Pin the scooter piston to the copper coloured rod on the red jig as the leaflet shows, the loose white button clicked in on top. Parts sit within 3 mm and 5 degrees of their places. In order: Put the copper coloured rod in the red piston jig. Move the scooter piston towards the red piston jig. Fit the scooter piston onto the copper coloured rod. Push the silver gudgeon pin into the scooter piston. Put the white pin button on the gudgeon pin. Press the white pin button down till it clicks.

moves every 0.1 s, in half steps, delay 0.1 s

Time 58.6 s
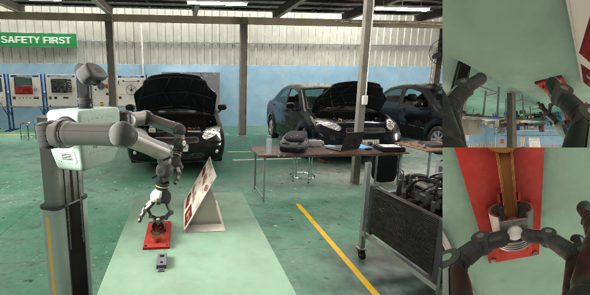C511 R429653625484599499402484488012t500483628i523578645m500513631r477578645e410547567 L428637725479584450586492450073t500546645i523401632m500455647r477400632e381555797

hold
Rt500498500m500501500
Rm500502500
Rt500496500m500503500
Rt500495501m500503500
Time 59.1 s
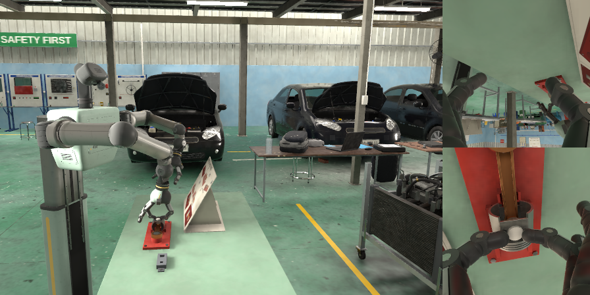C511 R429653625484599499402484488014t500483628i523578645m500514631r477579645e410547567 L428637725479584450586492450073t500546645i523401632m500455647r477400632e381555797

hold
hold
R498498498500500498500t500497501
R496496498499500486500t500497502
R496490498500500474500t500502502i500525484m500498500r500523484
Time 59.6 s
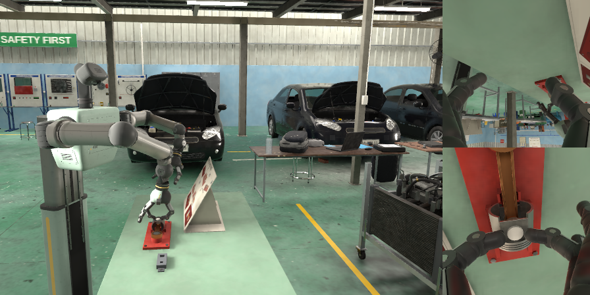C511 R429653625485599499402485488021t500479628i523578645m500517631r477579645e410547567 L428637725479584450586492450073t500546645i523401632m500455647r477400632e381555797

R496488498503500480500t500506501m500494500
R496488498t500507500
Rt500506499m500494499
Rt500504499m500494499
Rt500503500m500495500
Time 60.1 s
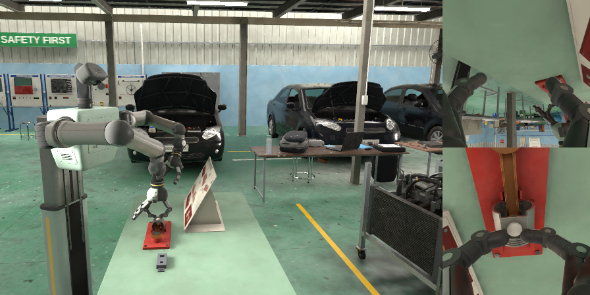C511 R429651624497600500401497488011t500483629i523602630m500512631r477601630e408545563 L428637725479584450586492450073t500546645i523401632m500455647r477400632e381555797

R496500498t500504500m500495500
R496504498t500504500m500496500
R498508498t500505500
R498510498t500505500
R498510498t500505500
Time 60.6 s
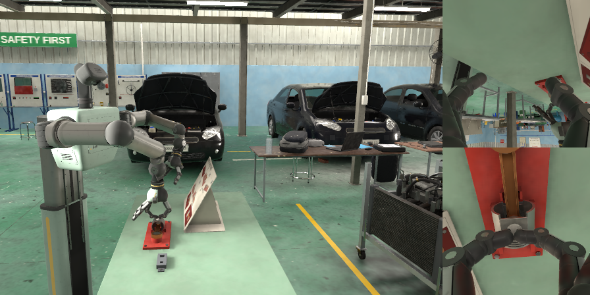C511 R429652625497600500401497488000t500489629i523602629m500505631r477602629e408546563 L428637725479584450586492450073t500546645i523401632m500455647r477400632e381555797

R496514498
R494516498t500499500
Rt500501499i500499501m500496498r500500501
Rt500502498i500494505m500493497r500498502
R494508498t500504499m500492497r500494505
